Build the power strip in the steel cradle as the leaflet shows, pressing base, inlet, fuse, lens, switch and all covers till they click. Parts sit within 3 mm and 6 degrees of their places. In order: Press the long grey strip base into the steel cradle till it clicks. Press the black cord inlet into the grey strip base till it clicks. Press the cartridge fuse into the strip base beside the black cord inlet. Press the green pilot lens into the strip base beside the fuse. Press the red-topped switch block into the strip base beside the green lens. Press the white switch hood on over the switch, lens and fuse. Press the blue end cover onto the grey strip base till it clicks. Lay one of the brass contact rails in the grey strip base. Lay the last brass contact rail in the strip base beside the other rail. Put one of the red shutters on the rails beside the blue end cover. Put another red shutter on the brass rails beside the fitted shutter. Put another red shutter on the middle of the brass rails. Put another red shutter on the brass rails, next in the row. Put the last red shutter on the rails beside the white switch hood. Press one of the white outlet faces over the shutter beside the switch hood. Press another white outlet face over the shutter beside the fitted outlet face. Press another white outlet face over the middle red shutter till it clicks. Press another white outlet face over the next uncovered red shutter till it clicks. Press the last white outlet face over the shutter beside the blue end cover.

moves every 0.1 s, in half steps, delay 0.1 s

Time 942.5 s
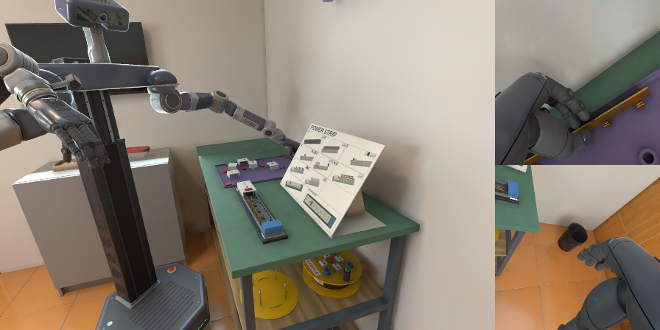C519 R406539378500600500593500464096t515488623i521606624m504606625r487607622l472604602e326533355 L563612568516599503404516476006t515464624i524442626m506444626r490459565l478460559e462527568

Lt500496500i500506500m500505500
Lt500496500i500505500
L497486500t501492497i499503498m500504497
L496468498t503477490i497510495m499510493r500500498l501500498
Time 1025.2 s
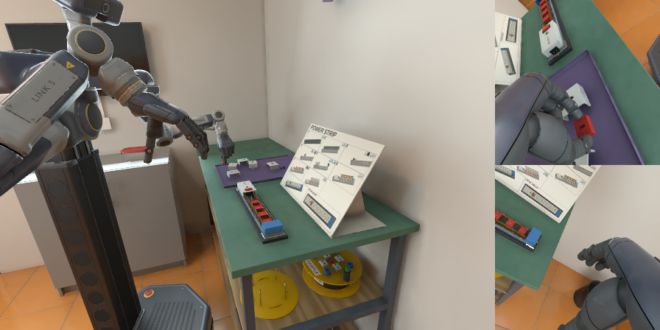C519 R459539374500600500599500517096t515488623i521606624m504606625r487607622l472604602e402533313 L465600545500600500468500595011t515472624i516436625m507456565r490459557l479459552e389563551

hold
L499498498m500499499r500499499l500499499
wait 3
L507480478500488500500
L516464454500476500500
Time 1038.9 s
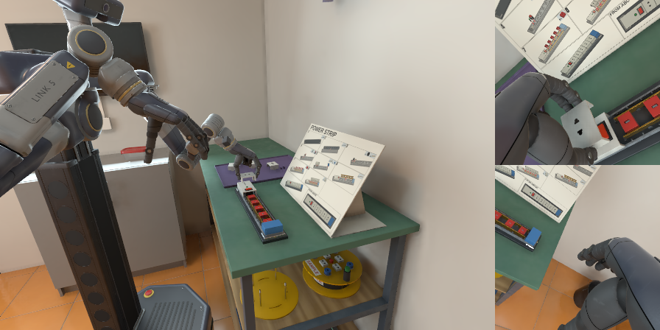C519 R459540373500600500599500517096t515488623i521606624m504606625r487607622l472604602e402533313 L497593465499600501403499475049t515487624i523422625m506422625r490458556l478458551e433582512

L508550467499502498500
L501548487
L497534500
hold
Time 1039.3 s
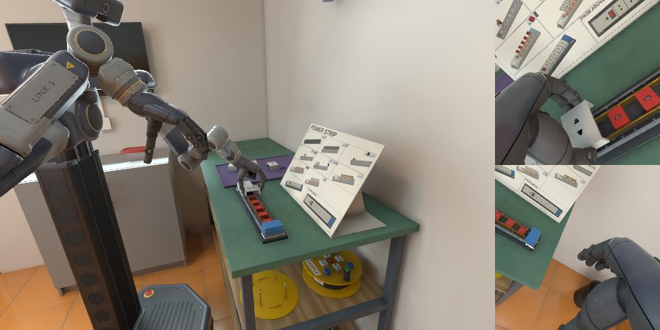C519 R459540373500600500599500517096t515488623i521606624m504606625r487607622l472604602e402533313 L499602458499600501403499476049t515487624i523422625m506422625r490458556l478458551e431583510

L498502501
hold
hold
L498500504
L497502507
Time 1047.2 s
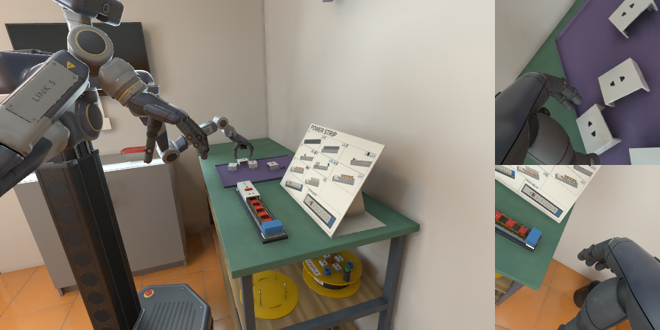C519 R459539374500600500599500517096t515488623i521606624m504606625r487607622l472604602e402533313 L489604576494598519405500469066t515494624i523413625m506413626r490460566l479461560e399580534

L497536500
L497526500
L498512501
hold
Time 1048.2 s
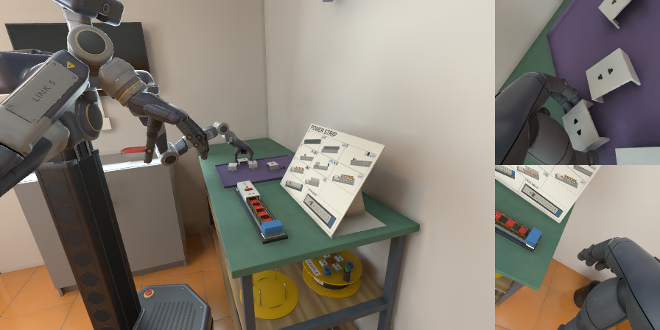C519 R459539374500600500599500517096t515488623i521606624m504606625r487607622l472604602e402533313 L489610576494598519405500469058t515490624i523417625m506417626r490460566l479461560e398582531

Lt500496500i500505500m500506500
Lt500496500i500505500m500506500
Lt501493500i500503500m500503499
Lt502476497i499509499m500510497r500500498l500500498
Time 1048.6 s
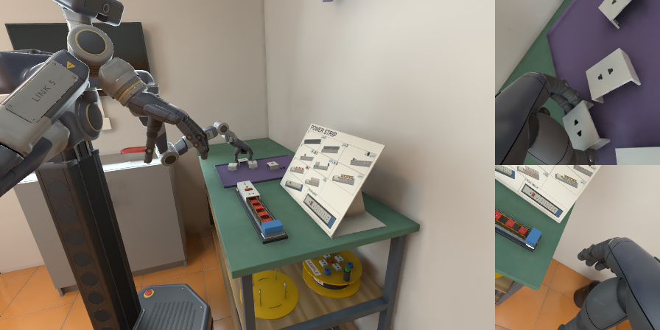C519 R459539374500600500599500517096t515488623i521606624m504606625r487607622l472604602e402533313 L489610576494598519405500469053t515489625i523421625m506421626r490460566l479461560e398582531

L499500498t503461490i499517497m499517494r500500497
Lt503458488i499520496m499519494l501500497
L499488498t503458487i498522495m499522493r500500497
L499470498i498523495r500500497l501499497
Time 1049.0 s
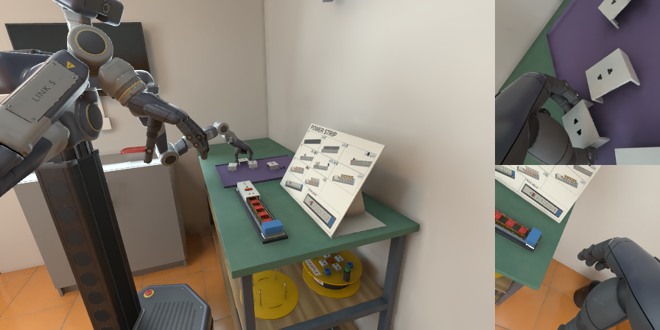C519 R459539374500600500599500517096t515488623i521606624m504606625r487607622l472604602e402533313 L489609576494598519405500469050t515486625i524421625m506421625r490460563l479461557e398582531

L498452494
L500440483r500500497l500500498
L500450480l500500498e507486520
L499476488501500502500r500499497l500500498
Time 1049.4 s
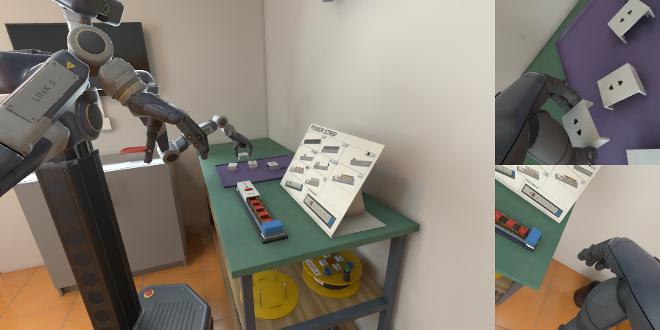C519 R459539374500600500599500517096t515488623i521606624m504606625r487607622l472604602e402533313 L489600573494598520405500469049t515486625i523421625m506421625r490460560l479460554e399580534

hold
Lm500522493r500499498l500499498
hold
L500488486
L503470459r500499499l500499499
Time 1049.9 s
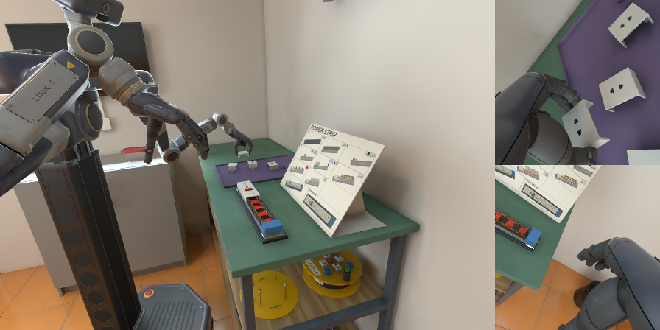C519 R459539374500600500599500517096t515488623i521606624m504606625r487607622l472604602e402533313 L489598573493598520405500469049t515486625i523421625m506421625r490459557l478459552e400579535

L506464432499502498500
L508472411
L508482401e516508484
L510488397e518508487
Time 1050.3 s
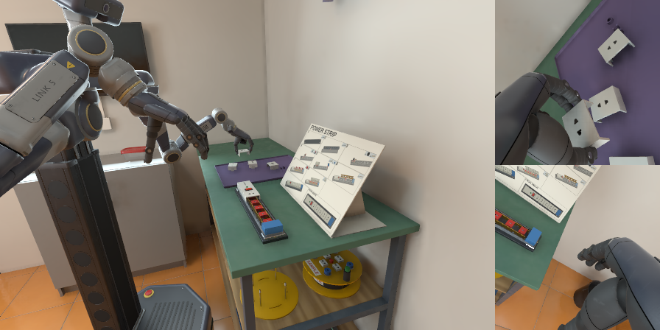C519 R459539374500600500599500517096t515488623i521606624m504606625r487607622l472604602e402533313 L491592556494598520405501470049t515486625i524422625m506421625r490458556l478458551e402581532

L510490397498502501500
L509494395
L509496398
L509496398500502500500
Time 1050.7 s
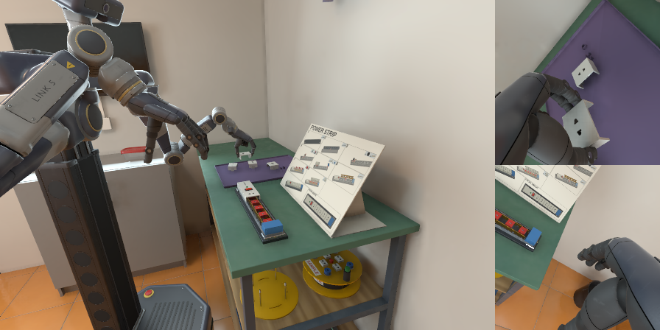C519 R459539374500600500599500517096t515488623i521606624m504606625r487607622l472604602e402533313 L493590536494598519404500471049t515486625i524422625m506421625r490458556l478458551e406582530

L510498397e537498491
L509498395e544494493
L509498398498502501500e551494488
L509500398497502500500e556494482
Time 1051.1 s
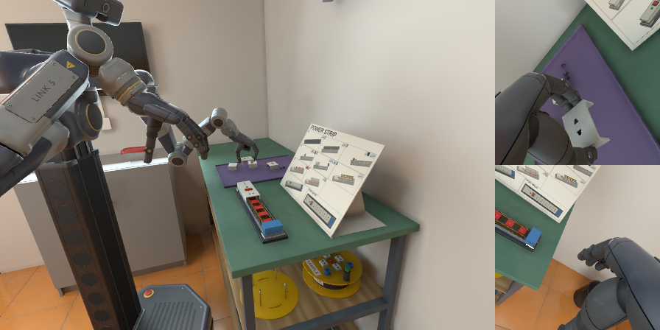C519 R459539374500600500599500517096t515488623i521606624m504606625r487607622l472604602e402533313 L495590514494598520404500472049t515486625i524422625m506421625r490458556l478458551e415582527

L510500397e559492480
L510502397500502500500e563488475
L509502398e563486468
L509504398497502500500e563486460
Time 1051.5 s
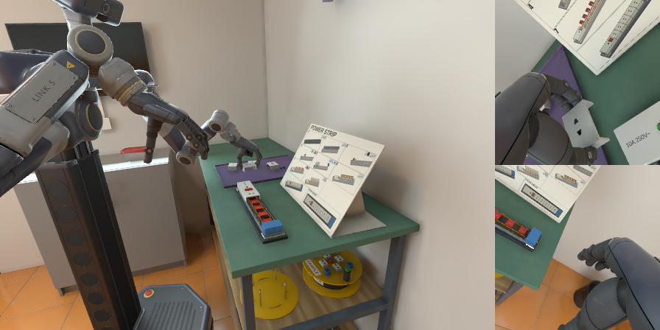C519 R459539373500600500599500517096t515488623i521606624m504606625r487607622l472604602e402533313 L497590491495598519404500473049t515486625i524422625m506421625r490458556l478458551e428580522

L509504398497502500500e561484454
L509506398e559482448
L509510398
L510514400497502500500
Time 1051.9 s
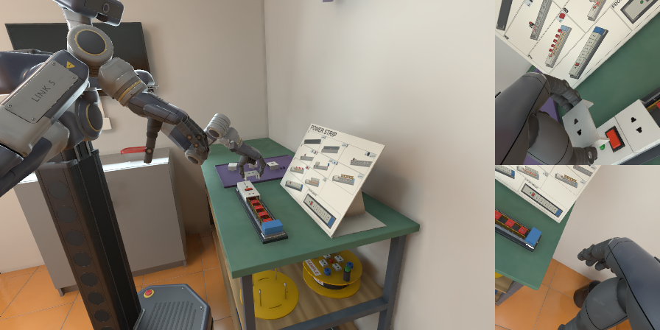C519 R459540373500600500599500517096t515488623i521606624m504606625r487607622l472604602e402533313 L500592465495598519403500474049t515486625i524422625m506421625r490458556l478458551e444576508

L508524411
L504538433499502498500
L501546460
L500546486
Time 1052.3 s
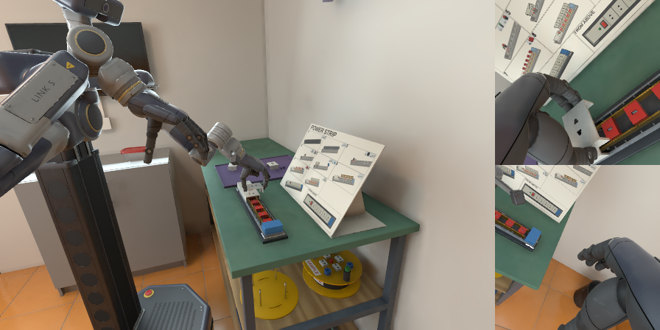C519 R459540373500600500599500517096t515488623i521606624m504606625r487607622l472604602e402533313 L502598448495598518403500475049t515486625i524422625m506421625r490458556l478458551e447575499

L499534498e492506503
L498516501
hold
hold
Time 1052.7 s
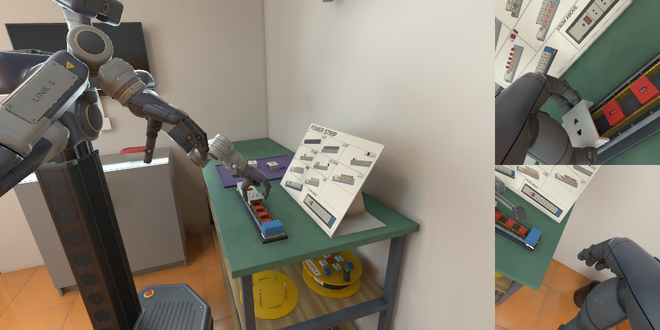C519 R459540373500600500599500517096t515488623i521606624m504606625r487607622l472604602e402533313 L502604447495598518403500475049t515486625i524422625m506421625r490458556l478458551e446576499

hold
hold
L498498504
L499498506
hold
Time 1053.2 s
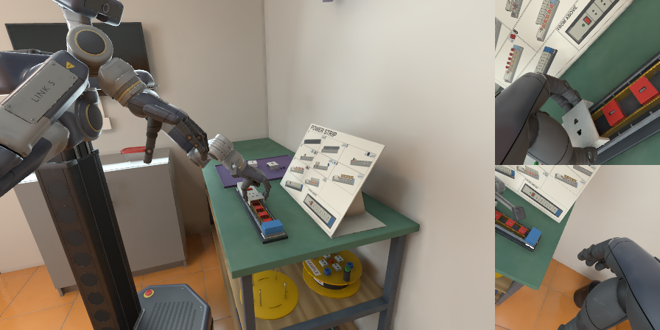C519 R459540373500600500599500517096t515488623i521606624m504606625r487607622l472604602e402533313 L502604447496598518403500475049t515486625i524422625m506421625r490458556l478458551e446576499

hold
hold
L496500505
L494502509500498500500
L496506508
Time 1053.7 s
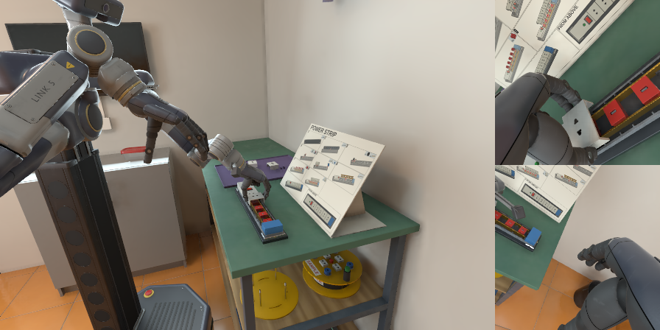C519 R459540373500600500599500517096t515488623i521606624m504606625r487607622l472604602e402533313 L502604447496598518403500475049t515486625i524422625m506421625r490458556l478458551e446576500

L498506504
L500508503
L498508501
L497506502
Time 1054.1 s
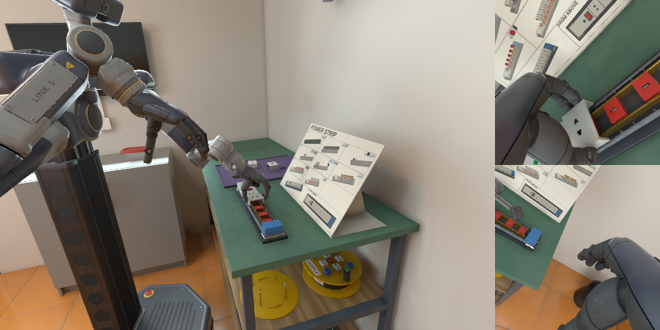C519 R459540373500600500599500517096t515488623i521606624m504606625r487607622l472604602e402533313 L501606448495598518403500474049t515486625i524422625m507422625r490458556l478458551e445577500

hold
hold
hold
L498504504
L498512504
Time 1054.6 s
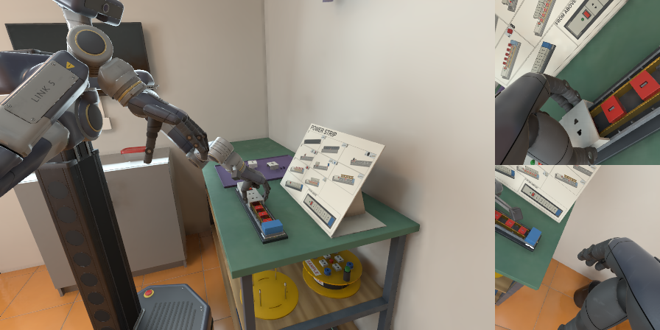C519 R459540373500600500599500517096t515488623i521606624m504606625r487607622l472604602e402533313 L501607448495598518403500474049t515486625i524422625m507422625r490458556l478458551e444577500

L498516504
L498520504498500501500t504458486i498522495m499521494r499499500
L496524505
L496526505
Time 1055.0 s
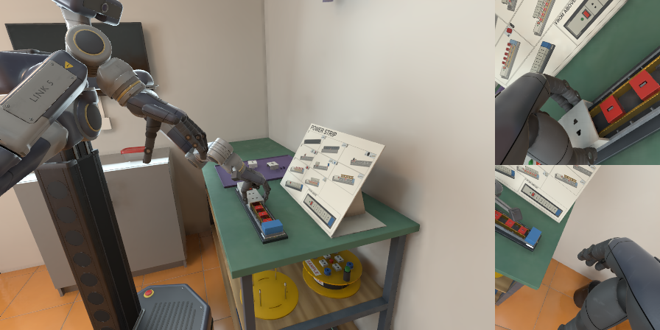C519 R459539373500600500599500517096t515488623i521606624m504606625r487607622l472604602e402533313 L501608448496598517403501474049t514487624i523422625m506422625r490458556l478458551e444578500

hold
L496524505
hold
L496522505
L496514505
L496504505
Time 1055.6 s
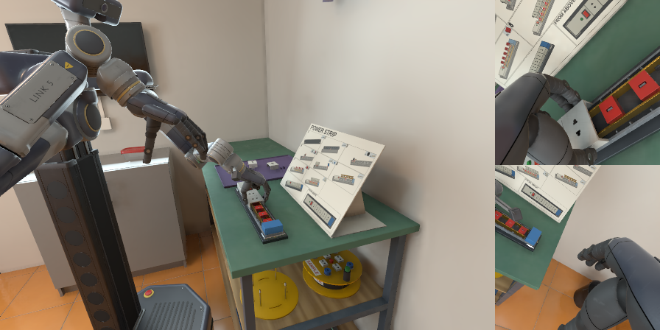C519 R459540373500600500599500517096t515488623i521606624m504606625r487607622l472604602e402533313 L502608448496598517403501474049t514487624i523423625m506422625r490457556l478458551e443578500

L495496503
L497492502
L497492502
hold
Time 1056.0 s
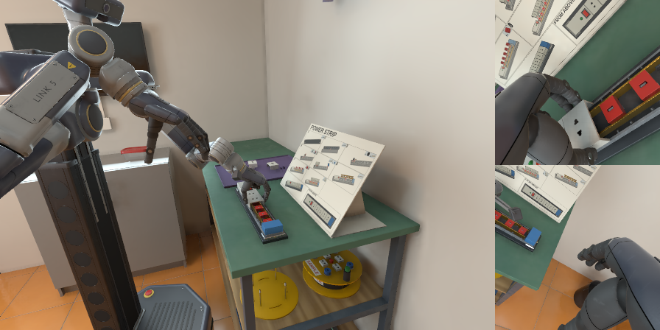C519 R460540373500600500599500517096t515488623i521606624m504606625r487607622l472604602e402533313 L502607448495598517403499474050t515487624i524422625m506422625r490457556l478458551e444578500

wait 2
Lt502467492i499516497m499516495
Lt500489499i500506500m500506499
Lt500501500i500499500m500499500
Lt500502500i500498500m500498500
Lt500503500i499497500m500497500
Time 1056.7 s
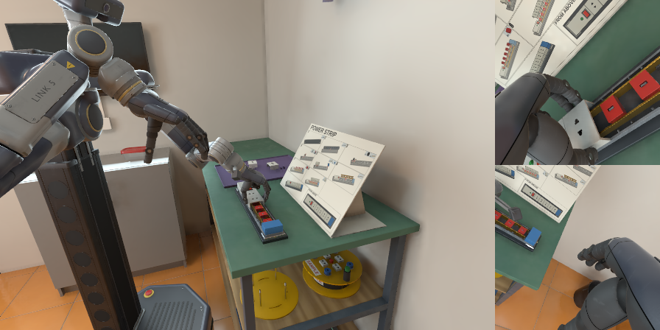C519 R460540373500600500599500517096t515488623i521606624m504606625r487607622l472604602e402533313 L501607448495598517403500474052t515488624i524421626m507421626r490457556l478458551e444578500

Lt500504500i499496500m500497500
Lt500508500i500491500m500491500r500501502l501502504
Lt500505500i500494500m500494500r500502506l500501503
Lt500502500i500497500r500501504l501502506
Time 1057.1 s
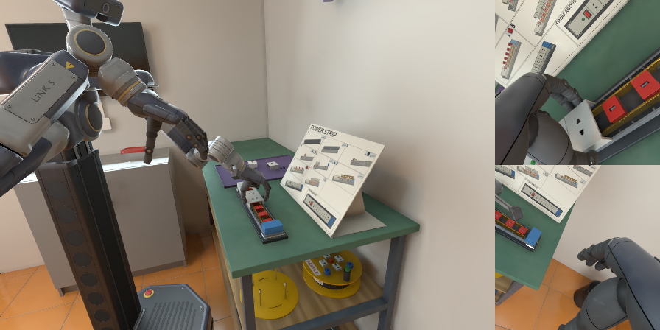C519 R459540373500600500599500517096t515488623i521606624m504606625r487607622l472604602e402533313 L501607448495598517403500474066t515495624i524413626m507414626r490458558l478459553e444578500

Lt500499500l500501503
L498494501r500500502l500500503
L497476502t500499500l500500502
L499458508500498500500r500500502
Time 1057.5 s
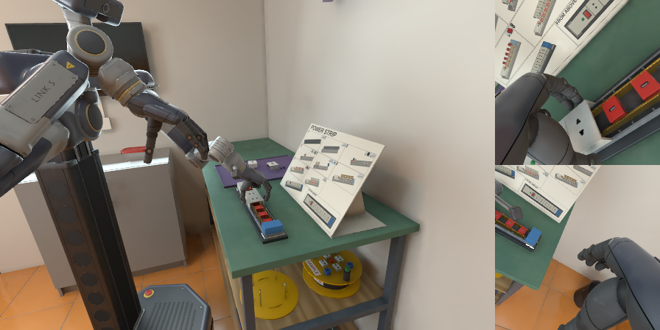C519 R459540373500600500599500517096t515488623i521606624m504606625r487607622l472604602e402533313 L501606448495598517403500474068t515495624i524412626m507412626r490459561l478460557e444578500

L498452536499488498500r500500502e512488514
L498456570496476498500r500500502l501500501
L498468594496468498500r500500502l501500501
L499482606497464500500
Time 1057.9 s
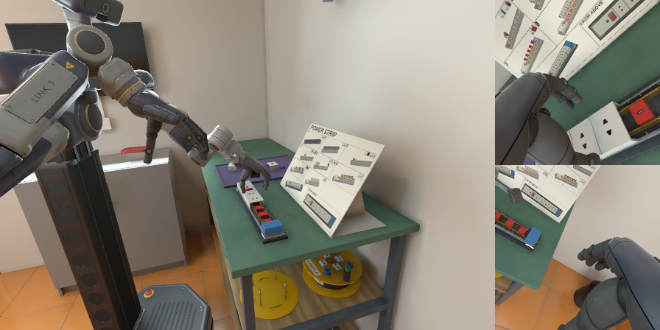C519 R459540373500600500599500517096t515488623i521606624m504606625r487607622l472604602e402533313 L501597455495599515406500466067t515494624i524412626m507412626r490459564l478461558e445576503

L499488609496462498500r500501501
L498492607496462498500e471508535
L498494607496462498500r500501501e474506536
L497498610498462497500e473506531
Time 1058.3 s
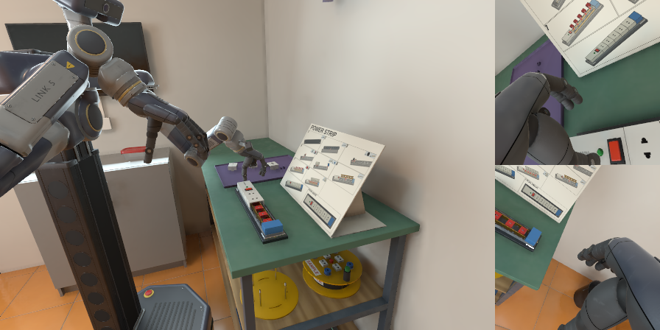C519 R459539373500600500599500517096t515488623i521606624m504606625r487607622l472604602e402533313 L501594481492599509421500438067t515494624i524412626m507412626r490460566l479461559e437579513

L497498610498464497500
L499498609498464497500
L498500607499462496500
L498500607499462496500
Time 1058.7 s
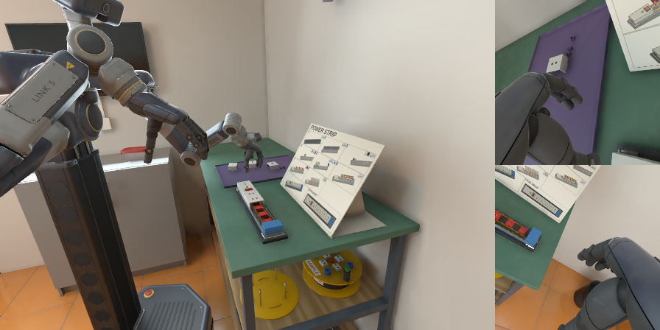C519 R459539373500600500599500517096t515488623i521606624m504606625r487607622l472604602e402533313 L501594502492600505439499421067t515494624i524412626m507412626r490460566l479461559e432580517

L498502607498462497500e487494524
L498502607499462496500e491492526
L496504608499464496500e493492522
L498506607499464496500e497490520
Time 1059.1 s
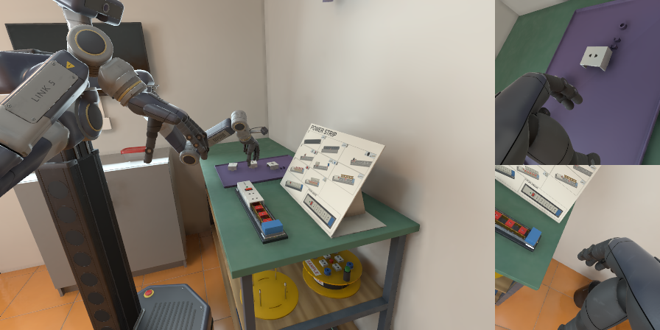C519 R459540373500600500599500517096t515488623i521606624m504606625r487607622l472604602e402533313 L501594525494600502464499407067t515494624i524412626m507412626r490460566l479461559e429580522

L498508607501462494500e501488522
L497512606501462494500
L498516597501466494500
L498520583502472496500
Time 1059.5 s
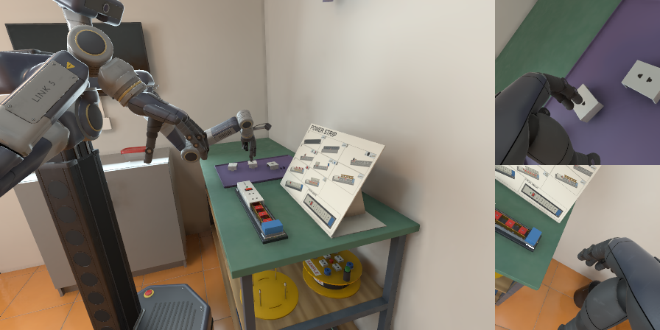C519 R459540374500600500599500517096t515488623i521606624m504606625r487607622l472604602e402533313 L501596548497600500492500400067t515494624i524412626m507412626r490460566l479461559e429577526

L496524560500480497500
L497528537500486497500
L498518518502492499500
hold
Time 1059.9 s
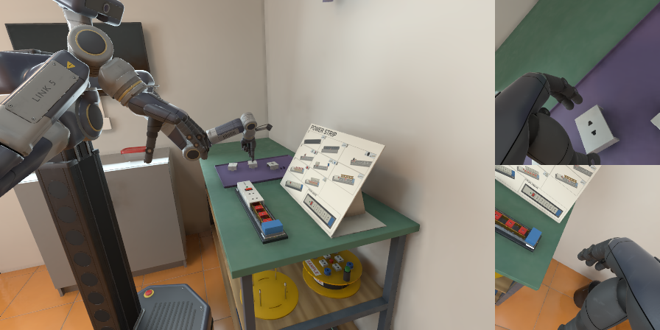C519 R459539374500600500599500517096t515488623i521606624m504606625r487607622l472604602e402533313 L501602562499600499508499400067t515494624i524412626m507412626r490460566l479461559e430576528

hold
hold
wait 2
L499500498
hold
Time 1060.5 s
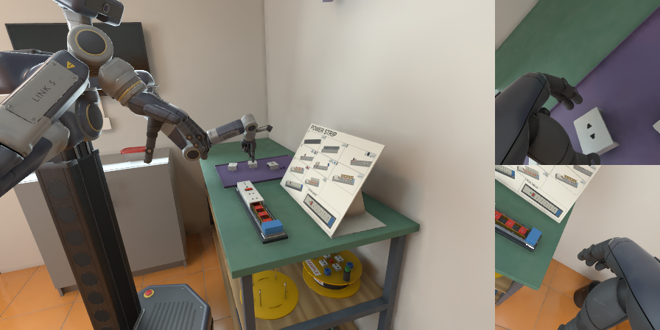C519 R459539374500600500599500517096t515488623i521606624m504606625r487607622l472604602e402533313 L501603563499600500509500400067t515494624i524412626m507412626r490460566l479461559e430576528

hold
hold
L498518497
L498534497
L499536498
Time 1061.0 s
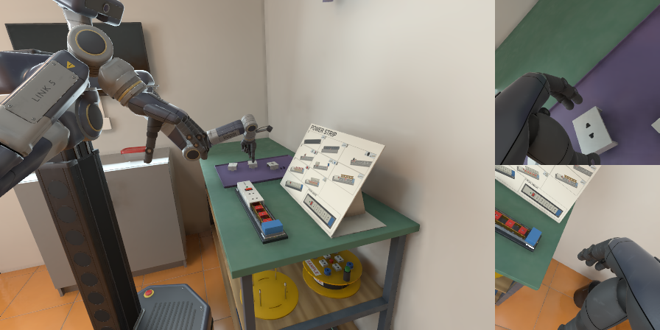C519 R459539374500600500599500517096t515488623i521606624m504606625r487607622l472604602e402533313 L501604563499600500510500400067t515494624i524412626m507412626r490460566l479461559e429577527

L500526500
L499512498500502497500
hold
L497498500500500500500
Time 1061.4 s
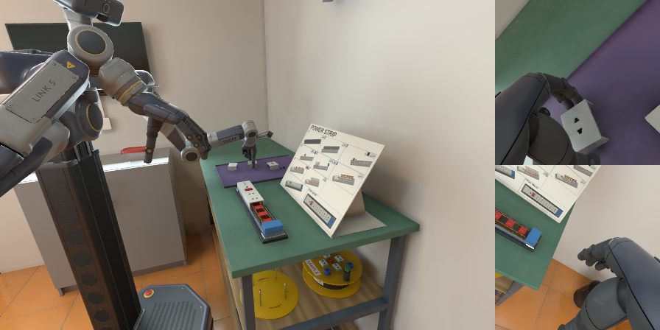C519 R459539374500600500599500517096t515488623i521606624m504606625r487607622l472604602e402533313 L502610562500600500509500400067t515494624i524412626m507412626r490460566l479461559e428578525

hold
L498500501
L498500501t500495501i500503500m500504500
Lt500494501i500504500m500505500
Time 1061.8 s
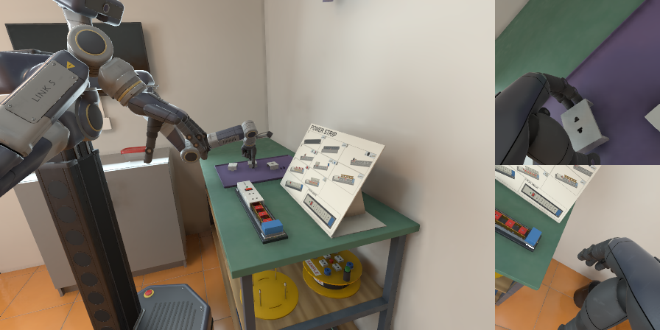C519 R459539374500600500599500517096t515488623i521606624m504606625r487607622l472604602e402533313 L502610562500600500509500400067t515494624i524412626m507412626r490460566l479461559e428578526

Lt500495500m500505500
Li500504500m500505500
Lt500498500i500504500m500505500
Lt500496500i500505500m500506500
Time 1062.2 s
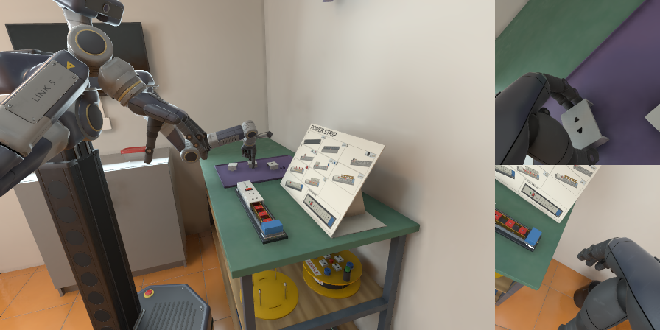C519 R459539374500600500599500517096t515488623i521606624m504606625r487607622l472604602e402533313 L502610562500600500509500400056t515489625i523416626m507418626r490460566l479461559e428578526

Lt500501500i500505500m500501500
Li500505500
Lt500492499i500503499m500505498
Lt501474496i499509499m499513497r500499498l500500498
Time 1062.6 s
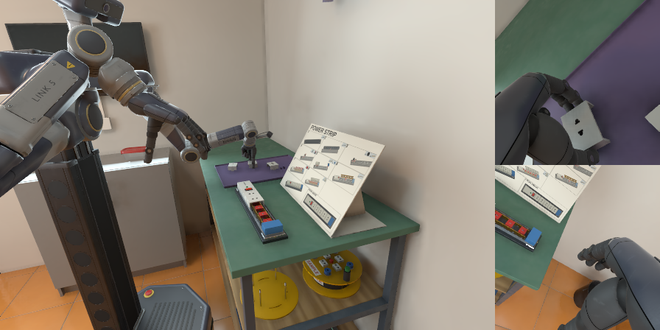C519 R459539374500600500599500517096t515488623i521606624m504606625r487607622l472604602e402533313 L502610562500600500509500400054t515490625i524421626m507420626r490460566l479461559e428578526

Lt503460490i499516497m499518495r500500497
Lt504458488i498519496m499520494l501500497
L497496500t504458487i498522495m499523493r500500497
L499480498r500500497l501499498e503492510
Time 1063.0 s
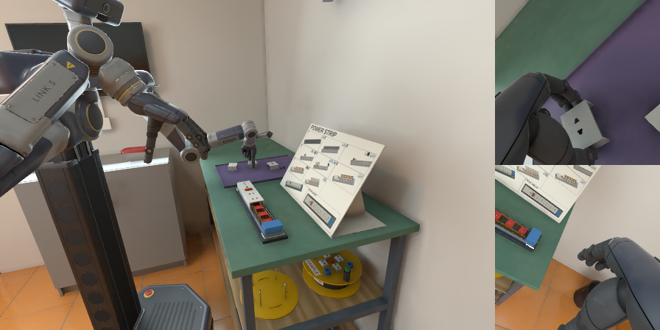C519 R459539374500600500599500517096t515488623i521606624m504606625r487607622l472604602e402533313 L502610562500600500509500400050t515486624i524421625m506421625r490460564l479461557e428578526

L500464493500502500500l500500498
L499460474500510500500t503458487r500500497l500500498
L499466457500514500500
L500480468500510500500m500522493r500499497l500499498
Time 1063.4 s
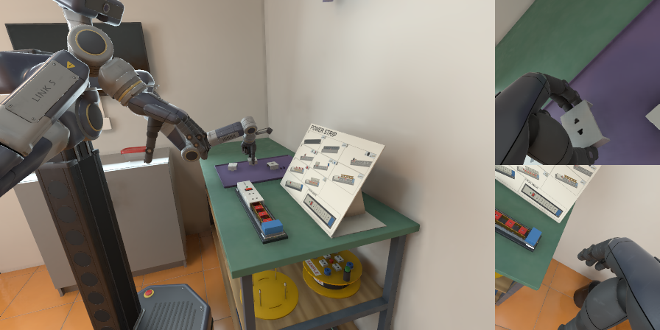C519 R459539374500600500599500517096t515488623i521606624m504606625r487607622l472604602e402533313 L502603558500600500504500400049t516486624i523422625m506422625r490460560l479460554e428578526

L499494488
hold
Lt502458487r500499498l500499498
hold
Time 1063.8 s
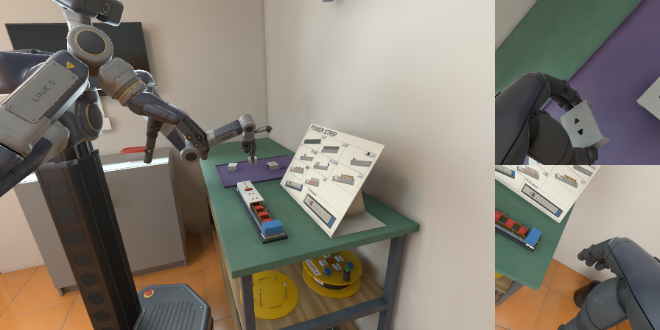C519 R459540374500600500599500517096t515488623i521606624m504606625r487607622l472604602e402533313 L502602555500600500501500400049t516486624i523422625m506422625r490459558l478459552e428578526

hold
L497478472500510500500r500498499
L500460441500520500500
L501462416500526500500
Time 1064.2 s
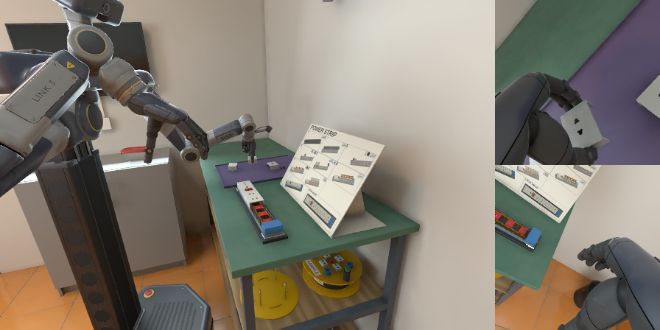C519 R459539374500600500599500517096t515488623i521606624m504606625r487607622l472604602e402533313 L502600553500600500498500400049t515486624i523422625m506422625r490458556l478458551e428578526

L501474401499532498500e500508486
L501482394499534498500e500508486
L501486394500534500500
L501490394500534500500
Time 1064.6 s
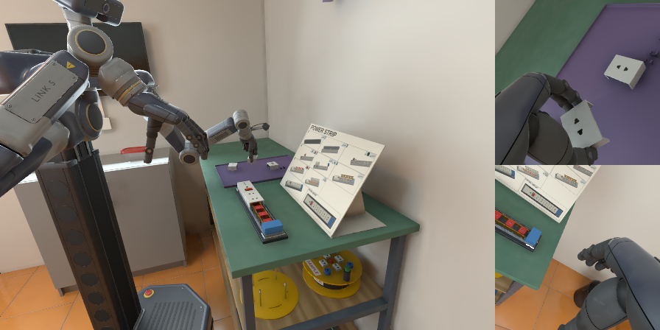C519 R459540373500600500599500517096t515488623i521606624m504606625r487607622l472604602e402533313 L502594533501600500476500403049t515486624i523422625m506422625r490457556l478458551e428580523

L501492394498534501500
L502494393498536501500
L502494393500536500500e518498484
L501494394499534498500e521494485
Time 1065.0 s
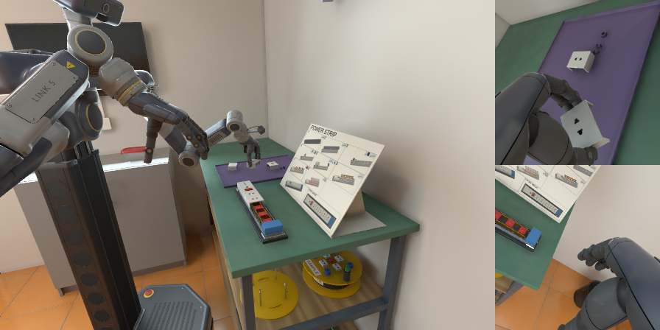C519 R459540373500600500599500517096t515488623i521606624m504606625r487607622l472604602e402533313 L503592509500600500451500413049t515486624i523422625m506422625r490457556l478458551e430581517

L502494396499534498500
L502496393498536501500
L501498394498534501500
L501500394499534498500e531490475
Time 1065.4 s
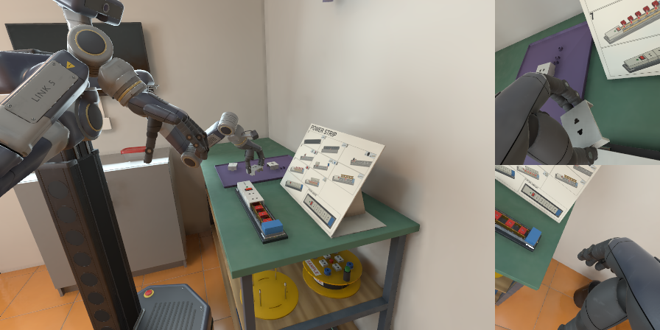C519 R459540373500600500599500517096t515488623i521606624m504606625r487607622l472604602e402533313 L503591486500600500430501429049t515486624i523422625m506422625r490457556l478458551e435580513

L501500394499536498500e533486474
L502502396498536501500e532486470
L502504396497534500500e532486465
L501508394499534498500e528486463
